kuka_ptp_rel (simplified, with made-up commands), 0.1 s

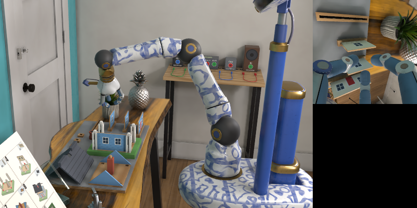R joints -133 -30 -123 85 -55 87 137, 522 -196 144, -3 -51 -86, -52 -73 45, 24, tips 0 -20 147, 17 10 147, -17 10 147. Torso joints 521. Base. Camera 316 1500 753, 1 -94 -34, -100 -2 3

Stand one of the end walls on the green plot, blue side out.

PTP_REL {A1 0.39, A2 -1.97, A3 0.13, A4 1.21, A5 -3.60, A6 -0.30, A7 3.31}
GRIP(23.5)
